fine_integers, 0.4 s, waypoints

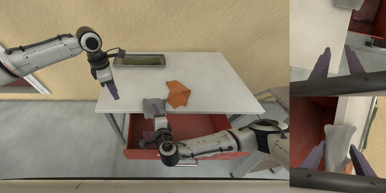R 453 -50 799, 88 12 -45, 45 6 89, 66. L 489 143 911, 0 -11 -99, -94 -34 4, 39. Base. Head 0 52. Camera 145 0 1328, 62 0 -79, 0 -100 0
45324,-5006,79919,14589,16654,10258,6588,48862,14288,91123,24984,-17524,884,3884,0,0,0,16,9066

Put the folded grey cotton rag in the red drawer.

45055,-5071,81385,14590,16653,10251,4643,48857,14286,91120,24983,-17524,884,3884,-6,1,-1,16,9085
